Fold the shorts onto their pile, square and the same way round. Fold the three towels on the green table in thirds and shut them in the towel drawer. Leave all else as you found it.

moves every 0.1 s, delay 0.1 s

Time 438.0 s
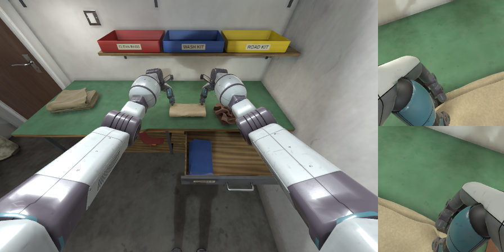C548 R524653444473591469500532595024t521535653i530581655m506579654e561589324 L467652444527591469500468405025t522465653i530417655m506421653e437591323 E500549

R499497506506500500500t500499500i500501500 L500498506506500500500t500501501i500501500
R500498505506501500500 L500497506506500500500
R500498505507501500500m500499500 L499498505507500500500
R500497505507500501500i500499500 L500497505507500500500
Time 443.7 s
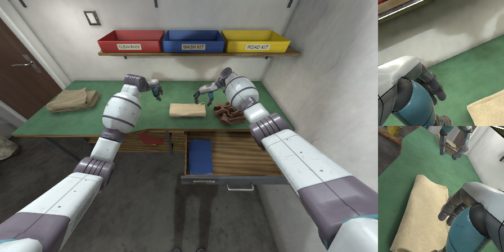C548 R524647433490599503403489521062t521517653i530599654m506599654e574593320 L448630432521596520500521402032t521468653i530416655m506415654e407624292 E500549

R500513495499489500500 L490499483502500500500
R500515496499490500500 L490501481502500500500
R499513497500492500500 L492500483502500500500
R500510498500495499500 L493500488
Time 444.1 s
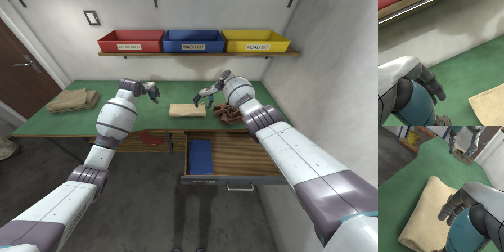C548 R524652431488599501401488505062t521517653i530599654m506599654e567587324 L444630425520595523500524403032t521468653i530416655m506415654e402627286 E500549

R501506499 L497501493
L500500498
R501500500 L501500500500500500500
hold
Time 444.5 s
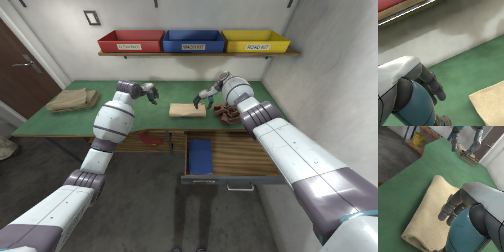C548 R524654431489599500401489503062t521517653i530599654m506599654e564584326 L443630422520595524500524403032t521468653i530416655m506415654e400629282 E500549

hold
R500505500500499500500
R500509500
R499511501
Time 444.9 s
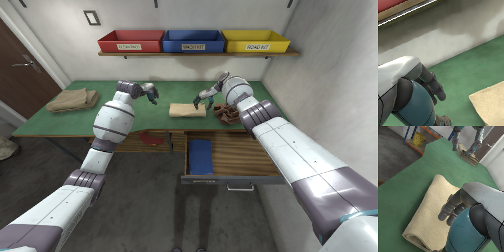C548 R524655431489599500401489502062t521517653i530599654m506599654e563583326 L443630422520595524500524403032t521468653i530416655m506415654e400629282 E500549

R499511500
R499506499
hold
R501500500
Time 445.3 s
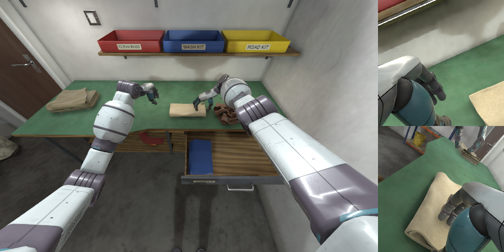C548 R524659430489599500401489502062t521517653i530599654m506599654e559580328 L443630422520595524500524403032t521468653i530416655m506415654e400629282 E500549

L500500500
hold
hold
hold
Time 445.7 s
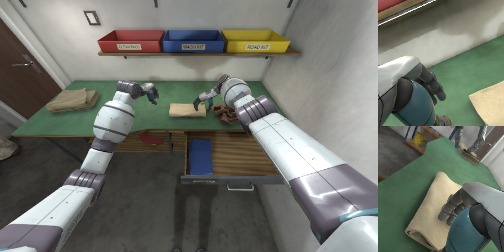C548 R524659430489599500401489502062t521517653i530599654m506600654e559580328 L443630422520595524500524403032t521468653i530416655m506415654e400629282 E500549

R500501500
R500502500
R500503499
hold
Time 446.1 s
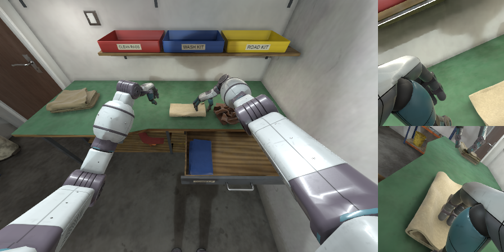C548 R524659431489599500401489502062t521517653i530599654m506600654e558579328 L443630422520595524500524403032t521468653i530416655m506415654e400629282 E500549

R500502500
hold
hold
hold
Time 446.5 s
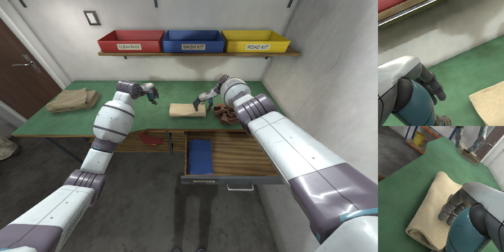C548 R524660431489599500401489502062t521517653i530600654m506600654e557579328 L443630422520595524500524403032t521468653i530416655m506415654e400629282 E500549

hold
R500501500500499499500
R499502500500499497500i501499500m501500501
R498502500500500496500
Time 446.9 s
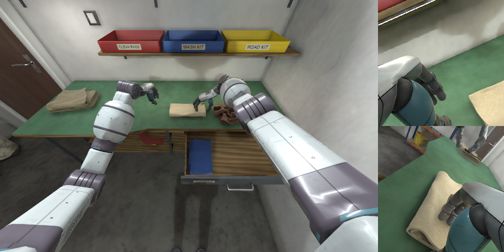C548 R524660430490599500401490501063t521517653i530600654m506600654e557578329 L443630422520595524500524403032t521468653i530416655m506415654e400629282 E500549

R499503500
R501504499
Ri500501501
hold
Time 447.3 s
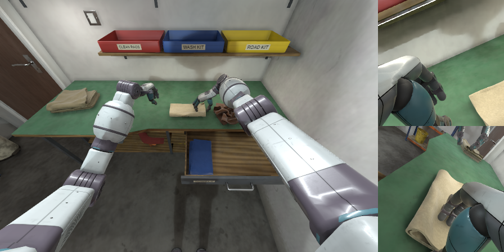C548 R524660431492600501400492501062t521516653i530599654m506599655e557580328 L443630422520595524500524403032t521468653i530416655m506415654e400629282 E500549

Rm500501500
hold
Rm499501500
Ri500501500
R500503500499500500500
R500503499499500501500i500501499m500501501
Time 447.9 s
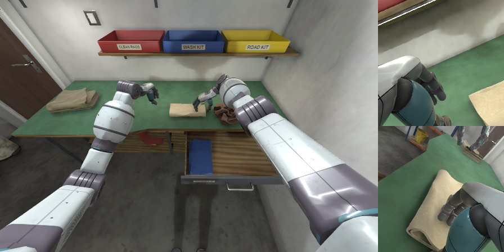C548 R524660431492600501400492501062t521516653i530599655m506599654e558580328 L443630422520595524500524403032t521468653i530416655m506415654e400629282 E500549

R500503499500500501500
hold
hold
hold
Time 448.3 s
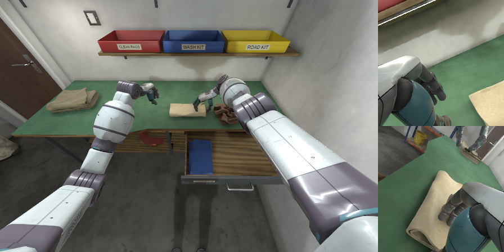C548 R524660431490600500400490502062t521517653i530599654m506599655e556578329 L443630422520595524500524403032t521468653i530416655m506415654e400629282 E500549

Rm500502500
hold
R500503500t500500501 L500500501
Ri500501501e502504500
Re508514497
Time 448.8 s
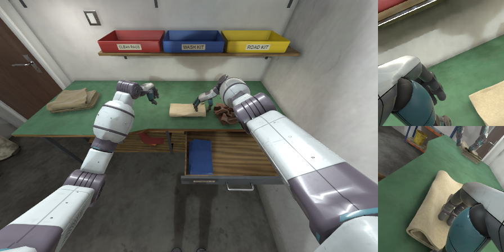C548 R524660431491600500400491502062t522517653i530600654m506599654e556578329 L443630423520595524500524403032t521468653i530416655m506415654e400629282 E500549

R500503500e513521495
Rt500499500e513521496
Re511518497
Re510517497
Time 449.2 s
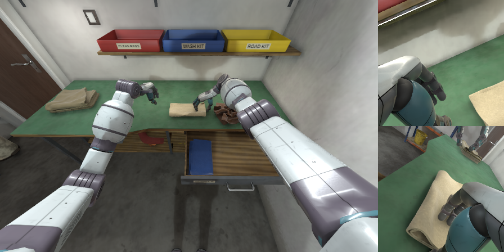C548 R524658430491600500400491502062t522517654i530599655m506600654e560583326 L443628422520595524500525403032t521468653i530416655m506415654e400628282 E500549

Rm500501501e509517498 L500500501e498505503
Re508516498 Le499506503
Rt499499499e508515498 Le499507503
Ri500500499e508514499 Le499507503
